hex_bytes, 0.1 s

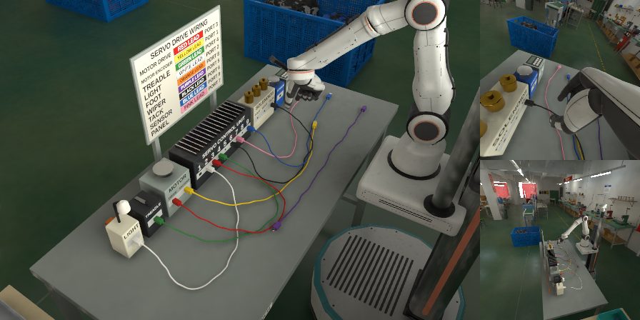R 199 968 1399, -24 95 19, 64 1 77, 25, tips 21 34 176, 22 99 178, 9 61 105, -14 57 94, -31 55 85. Base. Camera 1095, -1 67 74, 100 1 0

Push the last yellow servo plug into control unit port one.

800800800800800800D0C80080080080080080080080080080080080080080080080C7C2800
